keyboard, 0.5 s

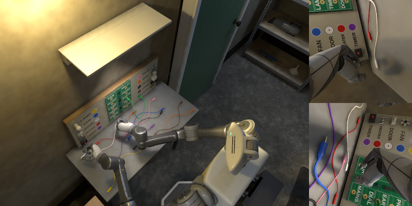R -134 1413 784, -9 50 86, -99 0 -11, 15, tips 15 28 134, 17 72 136, 7 47 80, -11 43 71. L -357 1412 535, -86 51 -9, 11 0 -99, 15, tips 15 -29 134, 17 -73 135, 7 -47 80, -11 -43 71. Base. Camera 1492, 5 83 55, 100 -6 0

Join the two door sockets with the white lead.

R> a32 f53 w30 e1 x1 L> a19 f54 w17 q1
